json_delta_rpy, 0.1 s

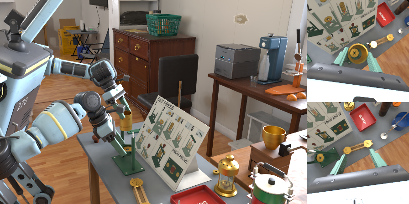R 562 -293 243, 52 9 -85, 18 -98 1, 70. L 547 -28 261, 50 -15 -85, -30 -95 -1, 56. Base. Camera 679 -1210 765, -1 94 -35, 100 2 2

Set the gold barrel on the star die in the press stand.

{"left": {"position": {"x": 0.8, "y": -1.4, "z": -16.7}, "rotation": {"roll": 0.1, "pitch": 0.1, "yaw": 0.7}, "grip": 0.42}}
